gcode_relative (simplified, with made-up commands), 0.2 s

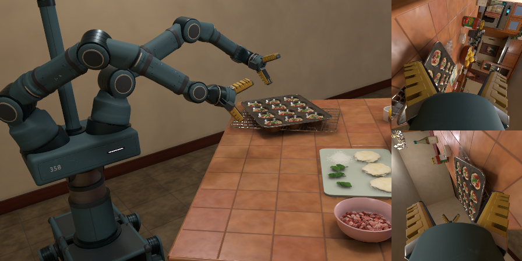R 415 511 155, 18 92 -34, -7 -33 -94, 87. L 146 875 155, 88 33 -35, 32 12 94, 87. Camera 1488 -297 562, -82 45 -35, 51 85 -10

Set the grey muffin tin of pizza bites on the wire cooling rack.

T1 G91 G1 X0.3 Y0.1 Z0.9 A0.0 B0.0 C0.0 S87.2
T2 G91 G1 X0.1 Y-0.1 Z0.8 A0.0 B0.0 C0.0 S87.2
